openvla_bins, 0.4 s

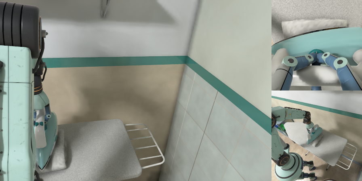R -383 131 871, -11 86 49, 24 -46 86, 0, tips 0 -6 145, 3 3 145, -7 2 144. Camera 1614, 10 -87 -49

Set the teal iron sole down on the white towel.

128 125 126 128 128 128 68 128 128 128 128 128 128 128 128 128
